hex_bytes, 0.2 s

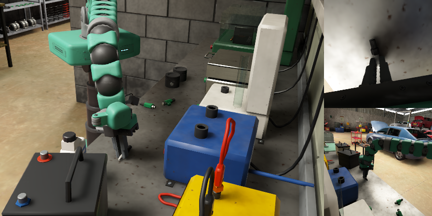R -93 536 798, 15 99 -4, 91 -16 -37, 9. Camera 1342, 2 44 90, 100 -4 0

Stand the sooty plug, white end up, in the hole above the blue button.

8008427027B27DA7C6FEF
